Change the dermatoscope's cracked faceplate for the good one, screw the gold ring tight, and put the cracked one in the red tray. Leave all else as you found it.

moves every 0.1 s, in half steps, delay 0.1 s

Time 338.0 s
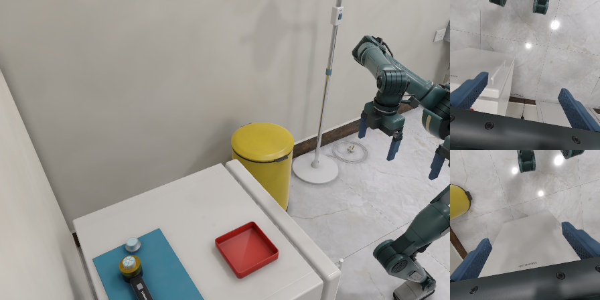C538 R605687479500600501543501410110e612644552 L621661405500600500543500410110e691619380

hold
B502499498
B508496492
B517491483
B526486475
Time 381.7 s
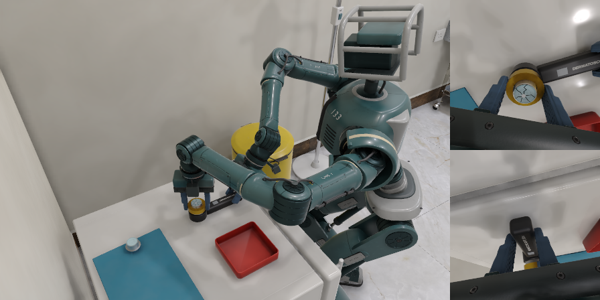C538 R498723464450582472549500413029e539651549 L472716451500600500600500507052e530663403

L498500501500386500500
L500500500500388500500
L500500500501388502500e503488501
L500500500501388502500
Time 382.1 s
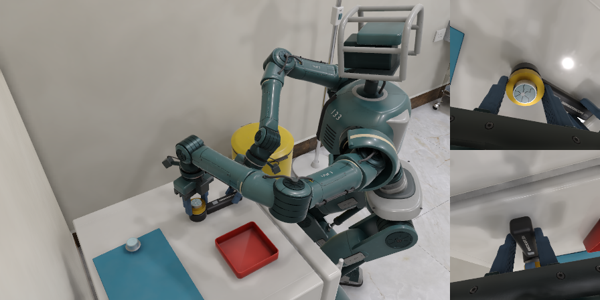C538 R498723464450582472548500412029e539651549 L472716451500600500561500579052e530662404

L500500500500386500500
L500500500500388500500
L497500499498386501500e501488504
L497500499498386501500
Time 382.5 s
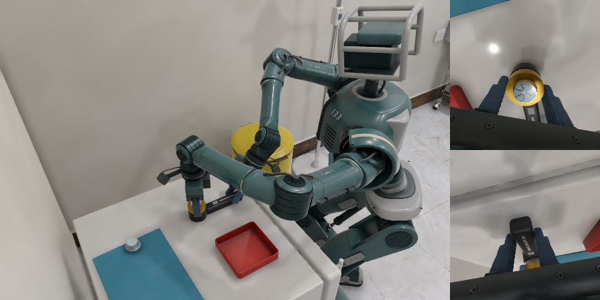C538 R498723464450582472548500412029e539651549 L472716451500600500481500598052e531660404

L497500499500386500500
L499500498501388502500
L499500498499388503500e504488502
L499500498498386501500
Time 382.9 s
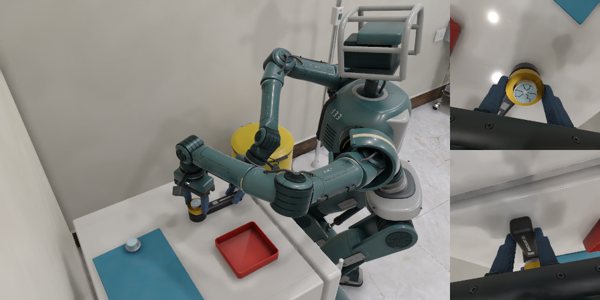C538 R498723464450582472549500413029e539651549 L472716451500600500414500551052e531658405

L500500500500386500500
L500500500500388500500
L500500500500394500500e502486506
L500500500500432500500
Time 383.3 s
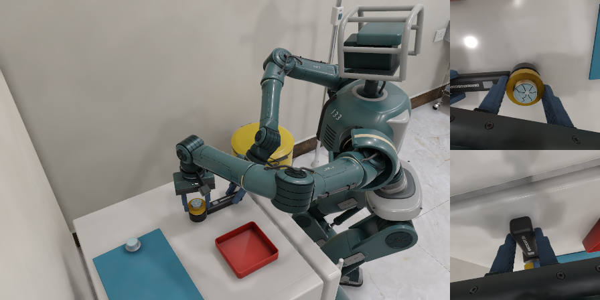C538 R498723464450582472549500413029e539651549 L472716451500600500405500470052e532656405

L500500500
hold
L500500500500500500500
hold
L500500500500502500510
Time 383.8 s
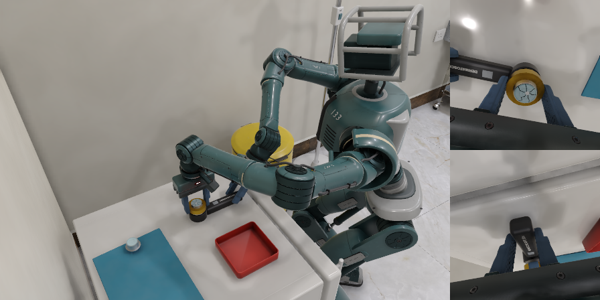C538 R498723464450582472549500413029e539651549 L472716451500600500413500451052e532655406

L500500500500510500500
L500500500500524500500
L500500500500558500500
L500502500500592500500
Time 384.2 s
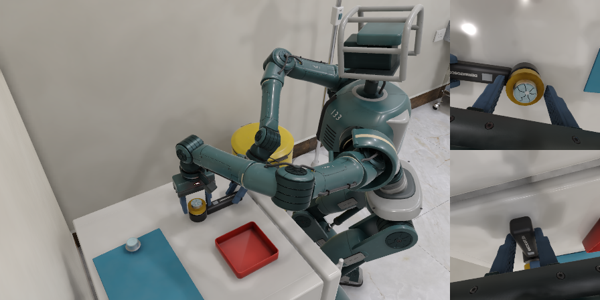C538 R498723464450582472549500413029e539651549 L472716451500600500407500464062e532655406

L500502500500608500500
L500500500500612500500e499504498
L500500500500610500500
L500500500500610500500
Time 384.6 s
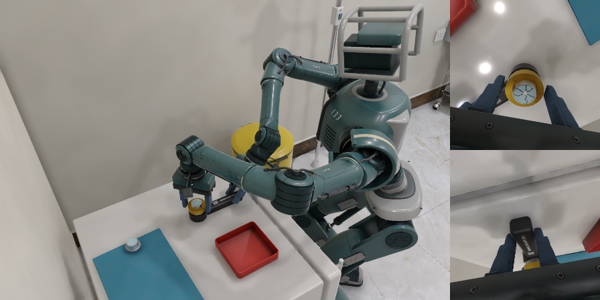C538 R498723464450582472549500413029e539651549 L472716451500600500409500542062e531657405

L500500500500612500500
L500500500500610500500
L500500500500612500500
L500500500500612500500e500500500
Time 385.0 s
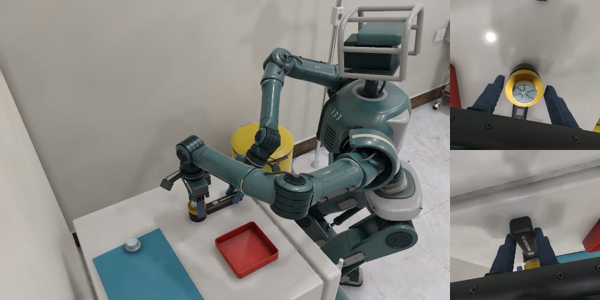C538 R498723464450582472549500413029e539651549 L472716451500600500469500595062e531659404

L500500500498610501500
L500500500498610501500
L500500500499612498500
L500500500499610498500
